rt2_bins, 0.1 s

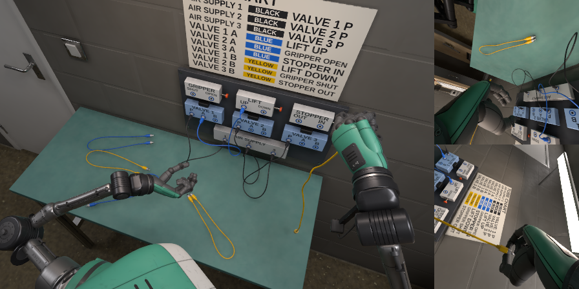R 506 -276 655, 93 -33 -17, 37 88 29, 1, tips 18 35 106, 19 56 107, 7 45 63, -10 43 56, -22 42 51. L 499 124 269, 89 -46 3, 25 53 81, 29, tips 15 -25 124, 24 -69 125, 6 -68 125, -10 -40 66, -22 -39 60. Base. Camera 50 -138 1104, 56 20 -80, 34 -94 -1

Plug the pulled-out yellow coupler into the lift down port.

0 129 131 112 128 128 128 255 128 128 128 128 128 128 128 128 128 128 128 128 128 128 128 128 128 128 128 128 128 178 128 128 128 128 128 128 128 128 128 128 128 128 128 128 128 128 128 128
